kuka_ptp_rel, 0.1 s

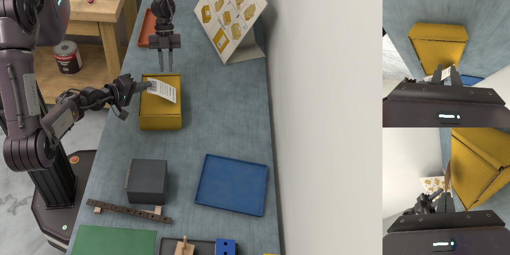R joints 5 47 -87 113 47 -7 -55, 348 -21 140, 80 54 -28, -34 1 -94, 0. L joints 87 43 -122 107 -32 4 55, 416 64 139, 0 -50 -86, 100 -7 4, 20. Torso joints 880. Base. Camera 405 -955 1020, 7 64 -77, 100 -8 2

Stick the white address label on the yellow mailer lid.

R: PTP_REL {A1 -0.36, A2 -0.74, A3 -0.02, A4 -1.43, A5 0.26, A6 0.67, A7 0.29}
R: GRIP(0.4)
